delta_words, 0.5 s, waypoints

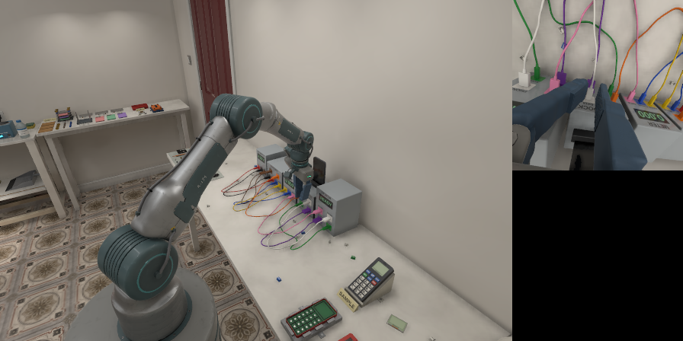R 145 658 1011, 2 100 8, -44 -6 89, 17. Base. Camera 776, -2 47 88, 100 5 0

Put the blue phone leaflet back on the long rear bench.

R right 6 up 49 near 62 tipaway 2 tipright 1 open 15 B500500500
